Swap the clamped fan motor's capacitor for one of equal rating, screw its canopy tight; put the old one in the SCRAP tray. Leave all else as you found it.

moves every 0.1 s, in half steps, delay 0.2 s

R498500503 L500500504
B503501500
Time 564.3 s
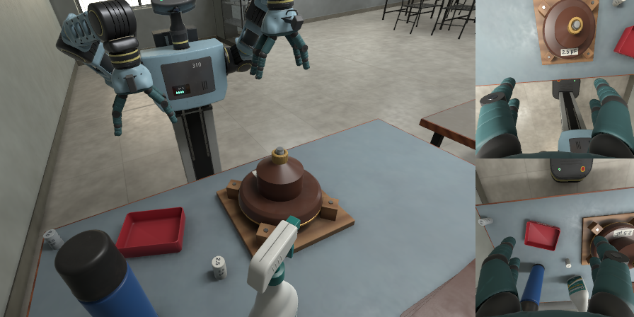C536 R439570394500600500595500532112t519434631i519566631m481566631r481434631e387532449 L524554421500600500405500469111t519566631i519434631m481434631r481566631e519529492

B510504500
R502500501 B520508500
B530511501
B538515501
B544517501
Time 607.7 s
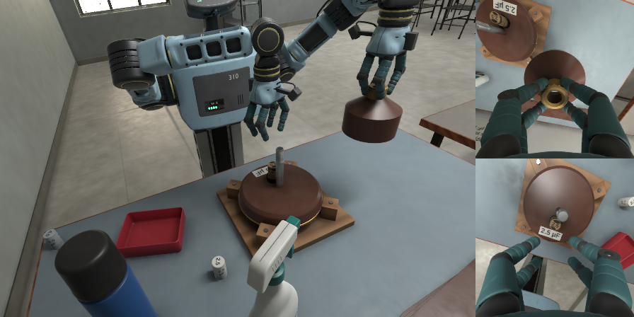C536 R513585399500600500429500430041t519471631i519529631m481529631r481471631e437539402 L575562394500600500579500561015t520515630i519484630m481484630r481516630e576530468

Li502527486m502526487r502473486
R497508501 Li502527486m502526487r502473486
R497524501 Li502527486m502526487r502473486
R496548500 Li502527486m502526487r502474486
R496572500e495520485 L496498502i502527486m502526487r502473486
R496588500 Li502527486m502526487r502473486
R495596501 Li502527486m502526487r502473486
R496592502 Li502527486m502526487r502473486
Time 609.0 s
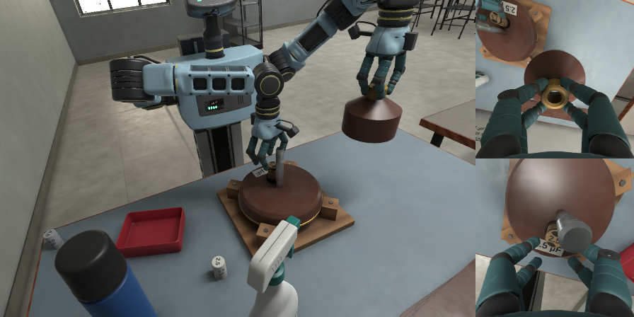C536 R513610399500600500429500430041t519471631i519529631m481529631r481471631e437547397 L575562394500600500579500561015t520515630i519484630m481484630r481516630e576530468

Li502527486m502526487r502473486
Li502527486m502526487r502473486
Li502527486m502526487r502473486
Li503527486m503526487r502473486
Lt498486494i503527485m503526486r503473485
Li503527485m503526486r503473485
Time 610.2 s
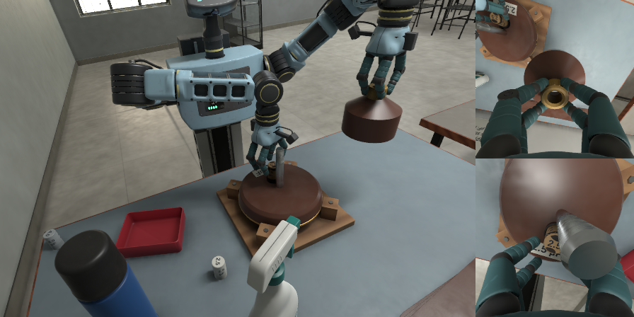C536 R513613399500600500429500430041t519471631i519529631m481529631r481471631e437548397 L575562394500600500579500561015t520515630i519484630m481484630r481516630e576530468

Li503527486m503525487r503473486
Li503527486m503525487r503473485
Rt500505500i500494500m500494500r500506500 Li503527486m503525487r503473485
Li503527486m503525487r503473485
Rt500506500 Li503527486m503525487r503473485
Rt500506500i500494500m500494500r500506500 Li503527486m503525487r503473485
Rt500506500i500494500m500494500r500506500 Li503527486m503525487r503473485
Rt500506500i500497500m500494500r500506500 Li503527486m503525487r503473485
Rt500500499i500500499m500494500r500506500 Li503527486m503525487r503473485
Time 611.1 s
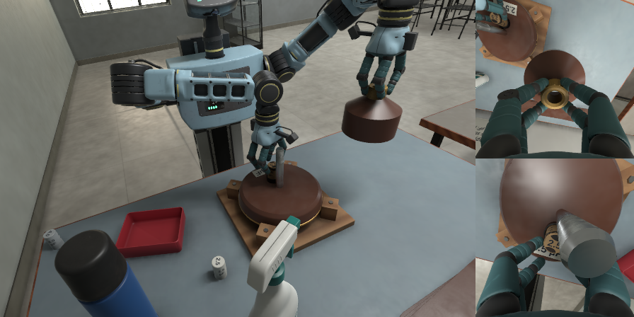C536 R513613399500600500429500430028t519478631i519523632m481522631r481478631e437548397 L575562394500600500579500561015t520515630i519484630m481484630r481516630e576530468

Rm500494500r500506500 Li503527486m503525487r503473485
Rm500494500r500506500 Li503527486m503525487r503473485
Rm500494500r500506500 Li503527486m503525487r503473485
Rm500494500r500506500 Li503527486m503525487r503473485
Rt500499500m500494500r500506500 Li503527486m503525487r503473485
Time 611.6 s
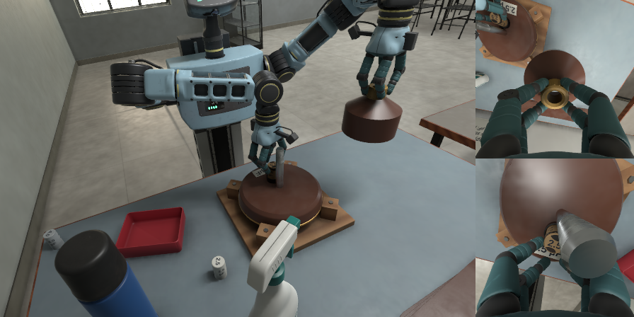C536 R513613399500600500429500430029t519478631i519523631m481513631r481487631e437548397 L575562394500600500579500561015t520515630i519484630m481484630r481516630e576530468

Rm500494500r500506500 Li503527486m503525487r503473485
Rt500505499i500492498m500492496r500508496 Li503527486m503525487r503473485
Rt500518493i500473489m500476485r500524485 Li503527486m503525487r503473485
Rt500528487i500460477m500464471r500536471 Li503527486m503525487r503473485
Rt500530484i500457471m500462466r500538466 Li503527486m503525487r503473485
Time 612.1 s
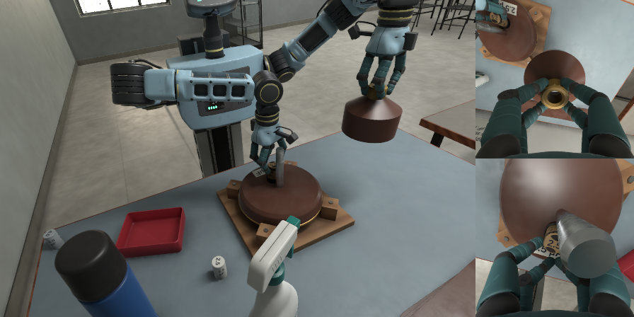C536 R513613399500600500429500430026t519479631i519522631m481506631r481494631e437548397 L575562394500600500579500561015t520515630i519484630m481484630r481516630e576530468

R497490501i500457472m500462467r500538467 Li503527486m503525487r503473485
R497478501 Li503527486m503525487r503473485
R497464501 Li503527486m503525487r503473485
R496450502 Li503527486m503525487r503473485
R496430502 Li503527486m503525487r503473485
R499404502e498464520 Lt497485494i503527486m503525487r503473485
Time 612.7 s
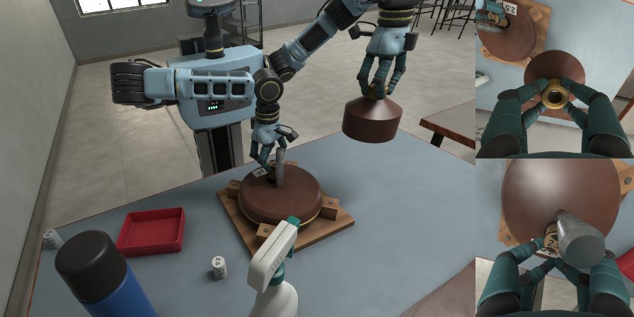C536 R513610399500600500429500430023t519481629i519520630m481505630r481495630e436547397 L575562394500600500579500561015t520515630i519484630m481484630r481516630e576530468

R499380502e501456526 Li503527486m503525487r503473485
R496366502 Li503527486m504525487r503473485
R482368499 Lt498485494i503527486m504526487r503473485
R463382492 Li503527486m504526487r503473485
R430430480 Li503527486m504525487r503473485
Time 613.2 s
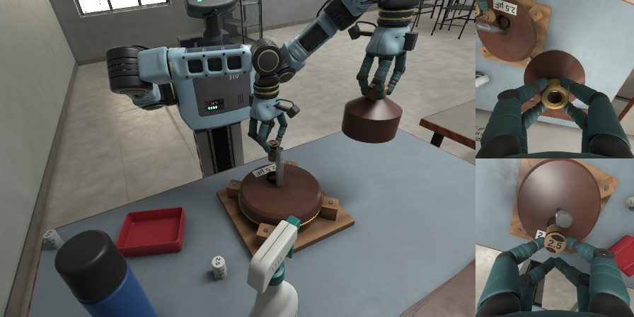C536 R512587398500600500429500430023t519481629i519520630m481505630r481495630e436539402 L575562394500600500579500561015t519515630i519484630m481484630r481516630e576530468

R403482469 Li503527486m504525487r503473485
R382522461 Li503527486m504525487r503473485
R374544459e382528484 Li504527486m504525487r503473485
R371552459e378534491 Li504527486m504525487r503473485
R371556459e380538499 Li504527486m504525487r503473485
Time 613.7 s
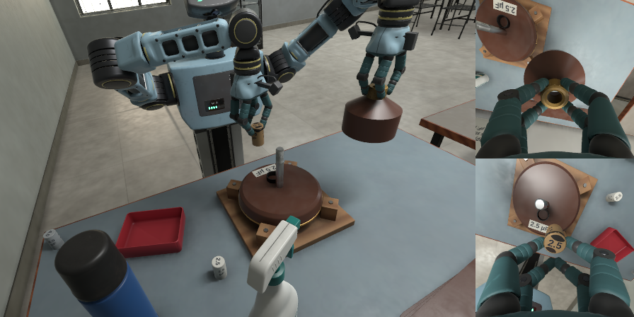C536 R498581393500600500429500430023t519481629i519520630m481505630r481495630e420539400 L575562394500600500579500561015t519515630i519484630m481484630r481516630e576530468

R371558459e383544506 Li504527486m504525487r503473485
R371558459 Li504527486m504525487r503473485
R371558459 Li504527486m504525487r503473485
R371558459 Li504527486m504525487r503473485
R373558460 Li504527486m504525487r503473485
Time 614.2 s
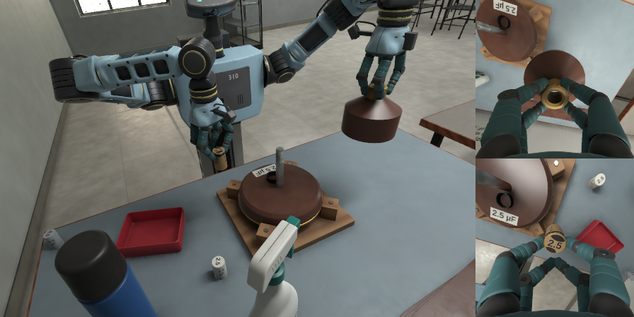C536 R471593384501600500429500430023t519481629i519520630m481505630r481495630e396548401 L575562394500600500579500561015t519515630i519484630m481484630r481516630e576530468

R373558460 Li504527486m504525487r503473485
R373560460 Li504527486m504525487r503473485
R374560461e421554549 Li504527486m504525487r503473485
R379564462t500528486i500457471e432550549 Li504527486m504525487r503473485
R387564464e442544547 Li504527486m504525487r503473485
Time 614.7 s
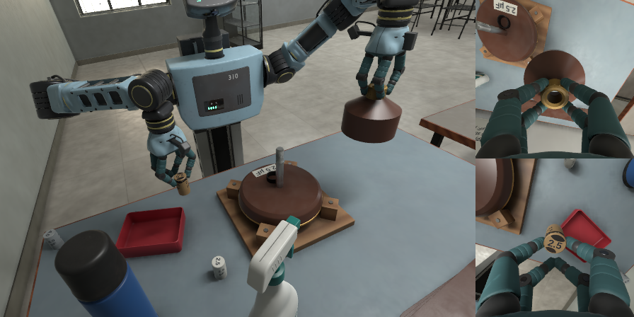C536 R449603376500600500429500430023t519481629i519520630m481505630r481495630e378560409 L575562394500600500579500561015t519515630i519484630m481484630r481516630e576530468

R409562473 Li504527486m504525487r503473485
R435556481 Li504527486m504525487r503473485
R462538489 Li504527486m504525487r503473485
R481520496 Li504527486m504525487r503473485
R493508500500500500500 Li504527486m504525487r503473485
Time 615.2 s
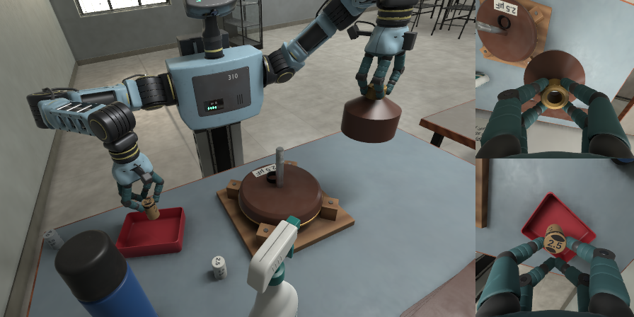C536 R429615369500600500429500430023t519481629i519520630m481505630r481495630e369567416 L575562394500600500579500561015t519515630i519484630m481484630r481516630e576530468

Li504527486m504525487r503473485
Li504527486m504525487r504473485
Li504527486m504525487r504473485
Li504527486m504525487r504473485
Li504527486m504525487r504473485
Li504527486m504525487r504473485
R503498502 Li504527486m504525487r504473485
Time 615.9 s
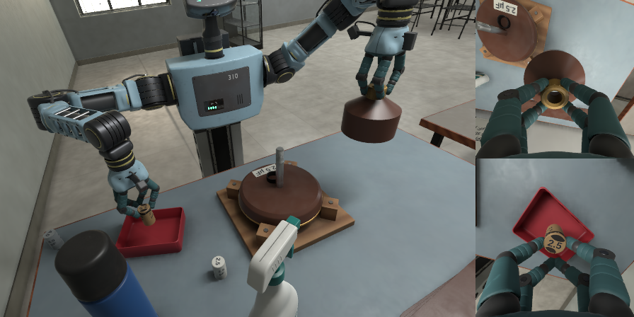C536 R428617369500600500429500430023t519481629i519520630m481505630r481495630e368567417 L575562394500600500579500561015t519515630i519484630m481484630r481516630e576530468

Li504527486m504525487r504473485
Li504527486m504525487r504473485
R501498503 Li504527486m504525487r504473485
Li504527486m504525487r504473485
Li504527486m504525487r504473485
Li504527486m504525487r504473485
R501506503 Li504527486m504525487r504473485
R503522502 Li504527486m504525487r504473485
R503544502 Li504527486m504525487r504473485
R503566502 Li504527486m504525487r504473485
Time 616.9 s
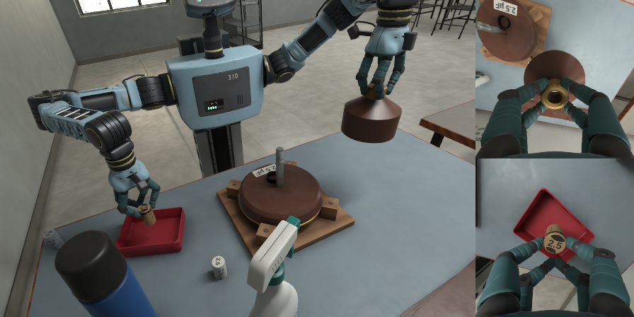C536 R429617369500600500429500430023t519481629i519520630m481505630r481495630e369567416 L575562394500600500579500561015t519515630i519484630m481484630r481516630e576530468

R503576502 Li504527486m504525487r504473485
R501574503 Li504527486m504525487r504473485
R501562503 Li504527486m504525487r504473485
R500546504 Li504527486m504525487r504473485
R500530504 Li504527486m504525487r504473485
